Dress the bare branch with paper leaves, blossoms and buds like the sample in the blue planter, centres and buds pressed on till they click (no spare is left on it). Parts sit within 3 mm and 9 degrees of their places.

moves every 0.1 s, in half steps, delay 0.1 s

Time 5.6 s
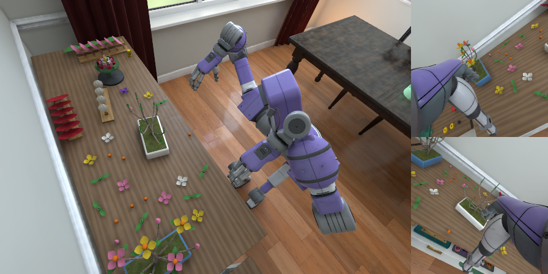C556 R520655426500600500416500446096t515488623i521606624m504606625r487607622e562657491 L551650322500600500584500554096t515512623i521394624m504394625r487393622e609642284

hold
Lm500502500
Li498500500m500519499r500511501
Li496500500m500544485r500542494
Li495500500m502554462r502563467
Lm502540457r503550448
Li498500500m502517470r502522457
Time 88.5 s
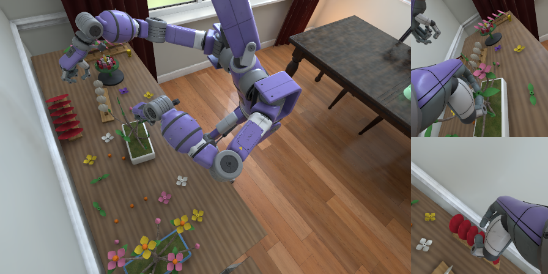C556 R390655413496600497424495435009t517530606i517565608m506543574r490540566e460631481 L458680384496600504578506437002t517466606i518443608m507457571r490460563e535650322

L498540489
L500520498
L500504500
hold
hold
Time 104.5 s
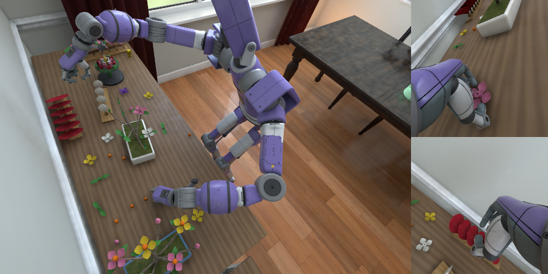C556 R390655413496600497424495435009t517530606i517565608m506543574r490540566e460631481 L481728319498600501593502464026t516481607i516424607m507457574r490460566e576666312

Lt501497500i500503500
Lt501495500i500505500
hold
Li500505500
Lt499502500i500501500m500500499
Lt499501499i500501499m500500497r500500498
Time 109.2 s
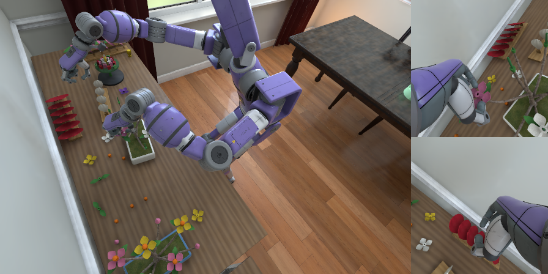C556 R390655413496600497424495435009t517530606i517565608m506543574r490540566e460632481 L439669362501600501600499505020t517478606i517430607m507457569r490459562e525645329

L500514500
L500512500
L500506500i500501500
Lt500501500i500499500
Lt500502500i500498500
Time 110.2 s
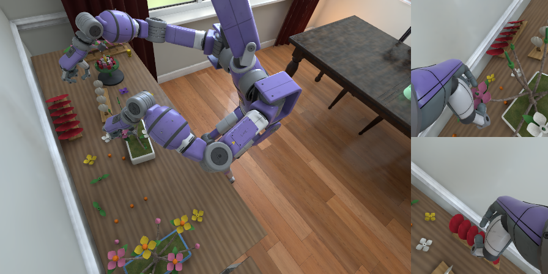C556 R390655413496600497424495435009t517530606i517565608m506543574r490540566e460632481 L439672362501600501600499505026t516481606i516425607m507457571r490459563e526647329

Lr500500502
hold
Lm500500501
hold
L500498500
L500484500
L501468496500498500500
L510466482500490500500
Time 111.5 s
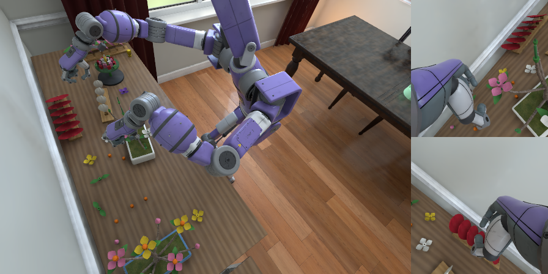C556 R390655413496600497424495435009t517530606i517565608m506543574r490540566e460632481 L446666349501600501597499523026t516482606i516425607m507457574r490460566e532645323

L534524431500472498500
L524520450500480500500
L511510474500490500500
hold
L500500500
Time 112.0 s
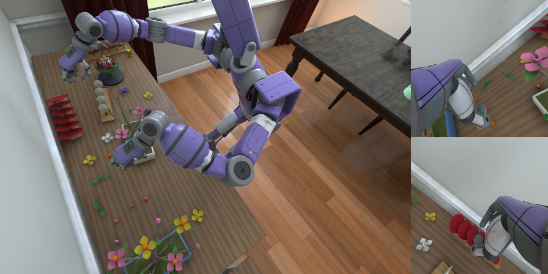C556 R390655413496600497424495435009t517530606i517565608m506543574r490540566e460631481 L453671333501600502590498543026t516482606i516425607m507457574r490460566e542647317

hold
L500502500
R500508500e497518493 L500510500e495518503
R498524500500500498500e496542489 L500522500e491544506
R498540498e494562489 L500538502e488564508
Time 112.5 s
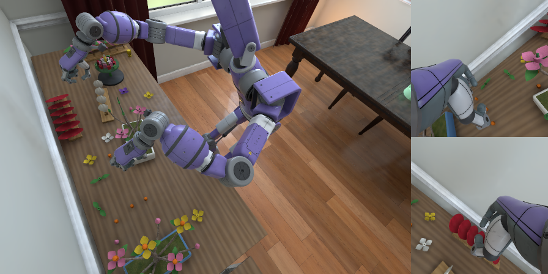C556 R390656413497600497424495435009t517530606i517565608m506543574r490540566e460633480 L453673333501600501590498543026t516482606i516425607m507457574r490460566e542648317

R500548498e494568491 L498546502e488570508
R500552500e495570495 L500552500500498500500e490570508
R500550500e495564495 L500552500e493566507
R500540500e495554495 L500540500e491556504
R500540500e495554495 L500540500e491556504
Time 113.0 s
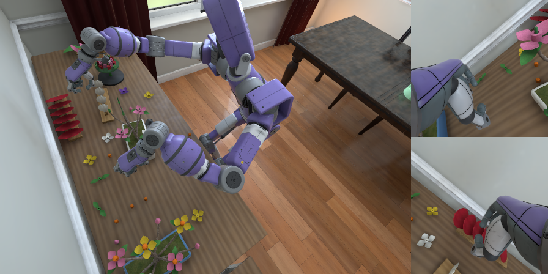C556 R390669413497600497424496435009t517530606i517565608m506543574r490540566e458650478 L453686333501600502590498544026t516482606i516425607m507457574r490460566e539667319

R500538500e495552495 L500540500e491554502
R500542500e495554495 L498542500e491556504
R500538500e495552495 L498536500e491552504
R500534500e495548495 L500534500e491548502
R500538498e493552494 L502540500e491554502
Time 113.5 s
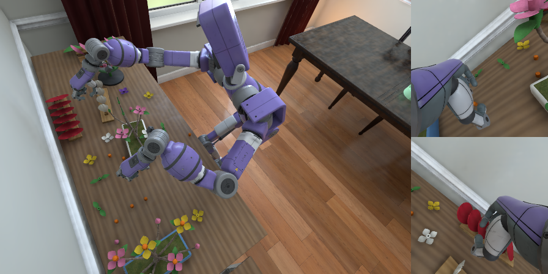C556 R390680413497600497424496435009t517530606i517565608m506543574r490540566e457665477 L453696333501600502590498544026t516482606i516425607m507457574r490460566e537681320

R500540500e493556493 L500542500e489558504
R500538500e493556493 L500538500e487560505
R500528500e492552490 L500526500e482554507
Re497536487 L500512500e485540505
R502502500500500502500 Le490520508
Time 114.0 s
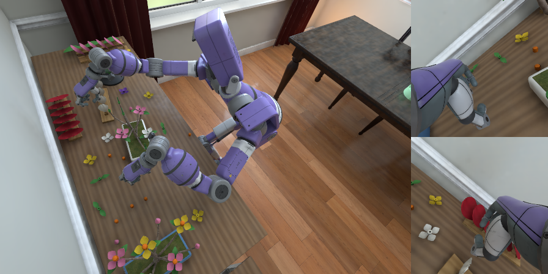C556 R390689413497600497424496435009t517530606i517565608m506543574r490540566e455680475 L453706333501600502590498544026t516482606i516425607m507457574r490460566e534697321

hold
R500502502
hold
L500502500
L498504489500498500500
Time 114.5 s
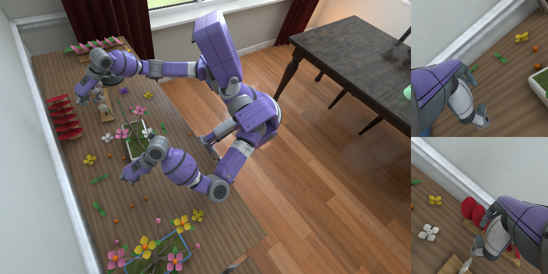C556 R390689413496600496424495435009t517530606i517565608m506543574r490540566e455682474 L453705333501600502590498544026t516482606i516425607m507457574r490460566e533699322

L491512465500492502500
L482520439497486504500
L476524420497480504500
L472526407497476504500
L470526404495474505500
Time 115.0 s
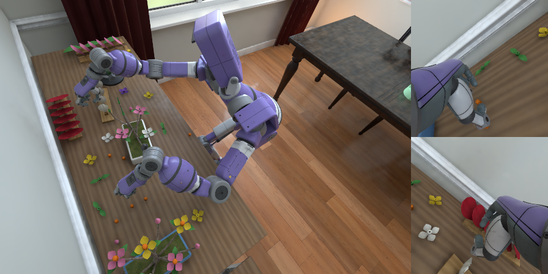C556 R390689413496600496424495435009t517530606i517565608m506543574r490540566e455682474 L449710319499600501584500554026t516482606i516424607m507457574r490460566e534699321

L469524402495474505500
L469524404494476507500
L474524419493478507500t501495500i501505500
L481526445493484505500t501489500i501510500
L488522469493490505500t500498500i500501500
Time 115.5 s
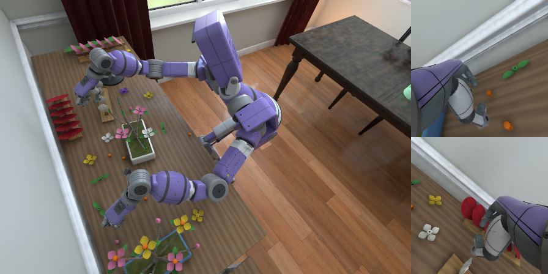C556 R390689413496600496424495435009t517530606i517565608m506543574r490540566e455682474 L441716294496600496570506571022t516479607i517427607m507457574r490460566e531697322

L495512487495494503500t500500499i500500499m500500498r500500498
Lt500502500i500504500m499500500r500500501
Lt501498500i501505500r500500501
Lt501496500i501504500m500500501r500500501
Lt500496500i500503500
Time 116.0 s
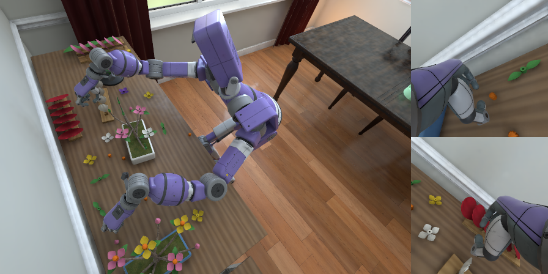C556 R390689413496600496424495435009t517530606i517565608m506543574r490540566e455682474 L440719292494600493567509574016t517476606i518433607m506457574r490460566e530697323

Lt500497500
Lt500497500
Lt500501500i500501500
Lt500500499i500502499m500500498r500500498
Lt500501500i500501500m500499500r500500499
Lt500498500i500501500m500500499r500500499
Li500499501m500500501r500500501
hold
L493508503
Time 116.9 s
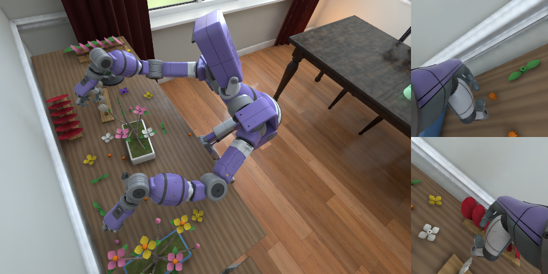C556 R390689413496600496424495435009t517530606i517565608m506543574r490540566e455682474 L440719292494600493567509573010t517471606i518437608m506457573r490460565e530697323

L482522509
R500500500 L480534510
L487536505
L496532501
L500526502
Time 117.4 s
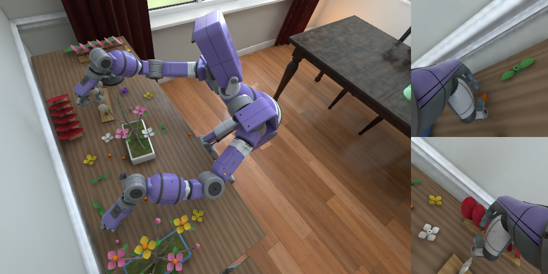C556 R390689413496600496424495435009t517530606i517565608m506543574r490540566e455682474 L437725293494600493567509574009t517470606i518436608m506457574r490460566e528699325

L500518502
hold
L500502500
Lt500498500i500503500
Lt500499500i500502499
Lt501496499i501504498m500500498r500500498
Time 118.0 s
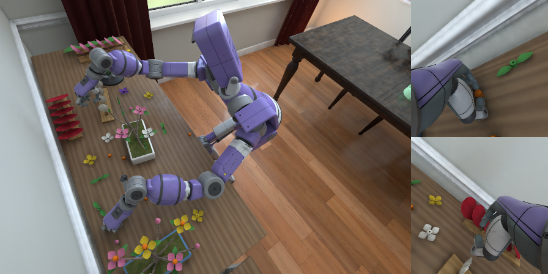C556 R390689413496600496424495435009t517530606i517565608m506543574r490540566e455682474 L437729293494600493567509574009t517470606i518436608m506457574r490460566e529701326

Lt500497500i500503500m500500501r500500501
Lt500499500i500502500m500500501r500499500
Lt500498499i500503499m500500498r500500498
Lt501497498i501504498
Lt501496498i501505498m500500497r500500497
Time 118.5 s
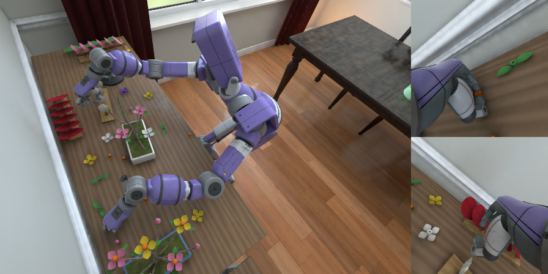C556 R390689413496600496424495435009t517530606i517565608m506543574r490540566e455682474 L437729293494600493567509573004t517467606i518440607m507457573r490459565e529701326

Lm500500497r500500497
Lt500496499m500500497r500500497
Lm500500497r500500497
L500496500m500500497r500499497
L500474502500504500500t500497499m500500497
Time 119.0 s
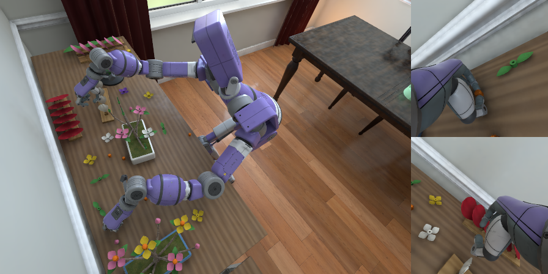C556 R390689413496600496424495435009t517530606i517565608m506543574r490540566e455682474 L437729293494600493567509573003t518466606i518441607m507457568r490459560e529701326

L501448506500510500500i500503499r500499498e501474486
L501422516500518500500t500498499m500499499r500499499
L502412531500524500500i500502499m500499500
L501410547502528500500m500500501r500500502
L503416556502526500500t500499500m500500502
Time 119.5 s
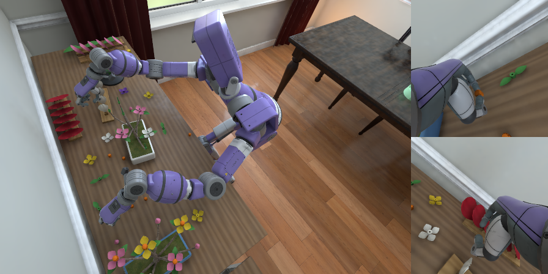C556 R390689413496600496424495435009t517530606i517565608m506543574r490540566e455682474 L437713297493600494576509564003t518466606i518441607m507456565r490458557e529695323

L503416564500526500500m500500503r500501503
L502422570500524498500
L501424576500524498500
L502428578500524500500
L504432580502524500500t500498499
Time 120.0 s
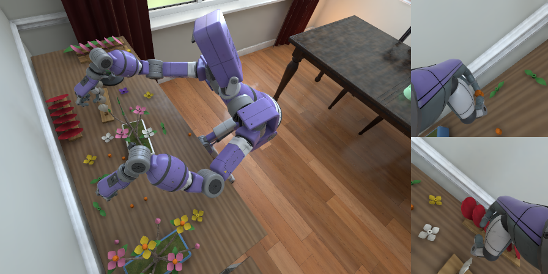C556 R390689413496600496424495435009t517530606i517565608m506543574r490540566e455682474 L437691315492600495589509545004t518467606i518441607m507456568r490459561e525687323

L503434584502522500500
L503438584500522500500e474464515
L502442588500522498500
L502446590500522498500m500500499r500500499
L502450588500522500500
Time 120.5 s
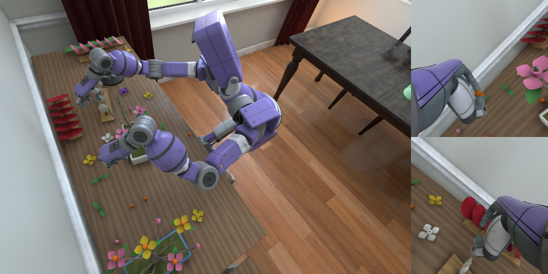C556 R390689413496600496424495435009t517530606i517565608m506543574r490540566e455682474 L438674338491600497596509525004t518467606i518441607m507456568r490459561e518679328

L502458588502522500500t500497499
L504468580502520500500e479474522
L502488562500516500500e495478505
L501504537500510500500
L501508516
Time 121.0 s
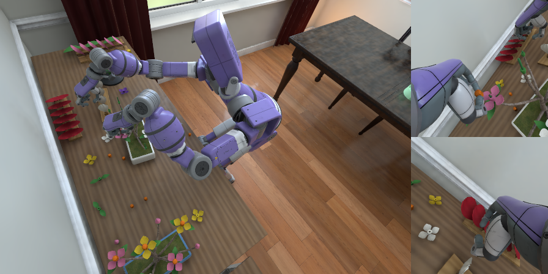C556 R390689413496600496424495435009t517530606i517565608m506543574r490540566e455682474 L439664360491600499599509507004t518466606i518441607m507456567r490459560e512672334

L501504506502502498500
hold
hold
L500506498
L500512500
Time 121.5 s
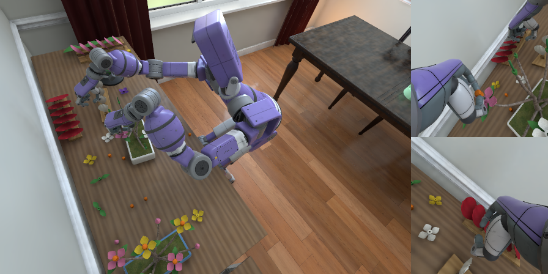C556 R390689413496600496424495435009t517530606i517565608m506543574r490540566e455682474 L439665362492600500600508504004t518466606i518441607m507456567r490459560e512672334

L500514500
L500510500
L500510500
L498508500
hold
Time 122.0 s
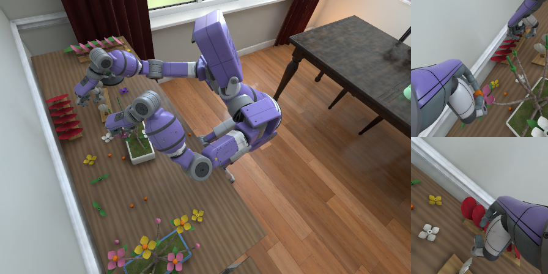C556 R390689413496600496424495435009t517530606i517565608m506543574r490540566e455682474 L439668362491600500600509504004t518466606i518441607m507456567r490459560e512674333

L500502500
hold
hold
Lt500498499
Lt500499500i500501500
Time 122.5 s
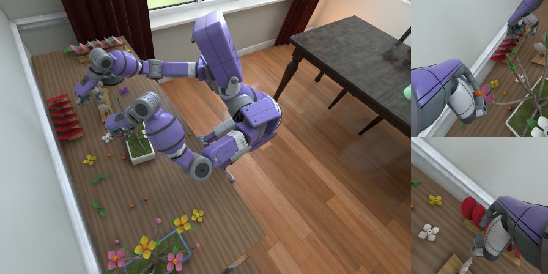C556 R390689413496600496424495435009t517530606i517565608m506543574r490540566e455682474 L439669362492600500600508504003t518466606i518441607m507456567r490459560e512675333

Lt500501500i500499500
Lt500502500
Lt500503501i500498500
Lt500503501i500498500
Lt500501500i500497500
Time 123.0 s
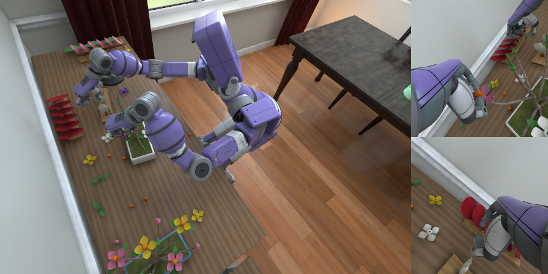C556 R390689413496600496424495435009t517530606i517565608m506543574r490540566e455682474 L439669362492600500600508504006t517469606i518439607m507456567r490459560e512675333

Lm500500503r500501503
L500496500t500500499m500501505r500501505
L500482500m500500505
L502470500500500498500m500500504r500500503
L516478499500500490500e503468496
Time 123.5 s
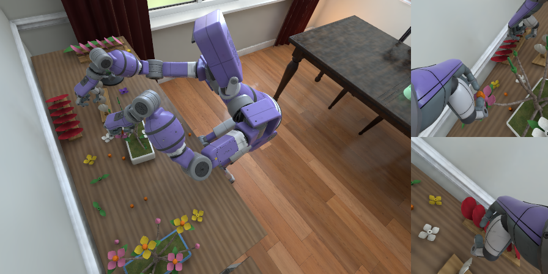C556 R390689413496600496424495435009t517530606i517565608m506543574r490540566e455682474 L439666362492600500600508505009t518470606i518436607m507456572r490460564e512673334

L529490498499500484500r500500501e511466488
L521500496500500488500e513476484
L506504499e511488488
L500508500e508496491
L500508500e508498491
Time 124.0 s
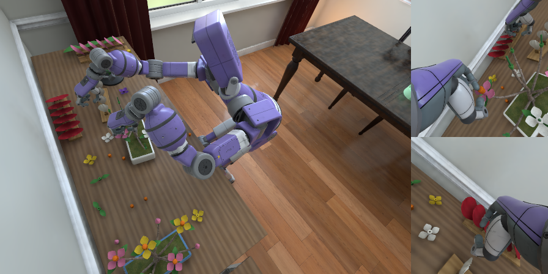C556 R390689413496600496424495435009t517530606i517565608m506543574r490540566e455682474 L444665362500600500600500504009t517470606i518436607m507456574r490460566e514667332

L498512500
L498518498i499500501
L496524497i499499502
L496528497
L499528496i499497504
